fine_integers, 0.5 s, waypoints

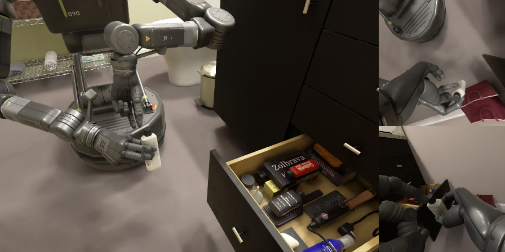R 613 77 477, 2 86 -51, 97 12 23, 19, tips 15 32 124, 24 65 125, 6 66 125, -10 42 56, -22 42 51. L 554 66 532, 70 -3 -72, 71 14 69, 39, tips 15 -20 124, 24 -74 125, 7 -75 125, -10 -40 66, -21 -39 59. Camera 1069 29 920, -73 27 -63, 36 93 -1
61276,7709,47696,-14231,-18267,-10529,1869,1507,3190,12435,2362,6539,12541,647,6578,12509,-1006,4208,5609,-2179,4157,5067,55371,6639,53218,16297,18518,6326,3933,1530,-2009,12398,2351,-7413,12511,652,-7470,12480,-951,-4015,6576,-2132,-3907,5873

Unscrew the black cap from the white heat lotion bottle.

60964,7500,44466,-13186,-19531,-14424,410,1851,6119,11180,2139,4871,11964,518,5126,11915,-1056,4159,5675,-2140,4158,5061,56464,7928,51522,21285,16837,6429,3500,1530,-2135,12428,2353,-7129,12506,652,-7187,12477,-1052,-4018,6643,-2167,-3963,5925
